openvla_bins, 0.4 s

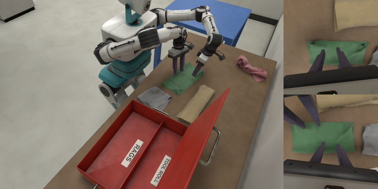R 234 -150 1229, 11 75 65, -80 45 -39, 43. L 344 -144 1222, -16 55 82, -57 63 -53, 44. Base. Camera 904, 1 -65 -76

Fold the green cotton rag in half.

133 109 145 120 113 104 87 111 138 121 133 140 157 87 128 128 128
